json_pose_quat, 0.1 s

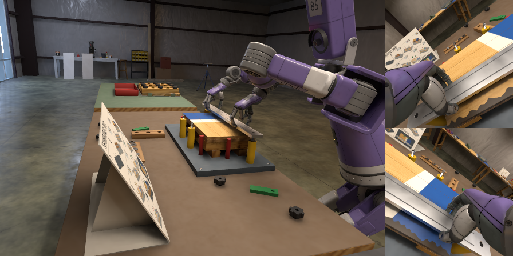R 573 -321 155, -1 0 -100, 86 50 -1, 44, tips 16 16 125, 24 76 125, 7 76 125, -10 42 56. L 407 -35 157, -1 1 -100, -86 -50 0, 45, tips 15 -17 124, 24 -77 125, 6 -77 125, -11 -43 55. Base. Camera 372 1083 450, 21 -94 -28, -97 -24 6
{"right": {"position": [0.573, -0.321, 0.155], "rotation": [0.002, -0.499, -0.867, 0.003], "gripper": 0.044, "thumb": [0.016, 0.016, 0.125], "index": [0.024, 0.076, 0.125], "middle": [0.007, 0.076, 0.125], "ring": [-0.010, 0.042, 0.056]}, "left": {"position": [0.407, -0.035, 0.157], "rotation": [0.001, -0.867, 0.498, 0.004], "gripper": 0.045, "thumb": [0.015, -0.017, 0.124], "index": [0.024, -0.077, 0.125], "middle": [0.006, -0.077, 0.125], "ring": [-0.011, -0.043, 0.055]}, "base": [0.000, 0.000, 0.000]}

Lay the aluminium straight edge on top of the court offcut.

{"right": {"position": [0.573, -0.321, 0.150], "gripper": 0.029, "thumb": [0.017, 0.040, 0.120], "index": [0.023, 0.061, 0.123], "middle": [0.006, 0.065, 0.122]}, "left": {"position": [0.407, -0.035, 0.152], "gripper": 0.030, "thumb": [0.017, -0.040, 0.119], "index": [0.023, -0.064, 0.123], "middle": [0.006, -0.066, 0.123]}}
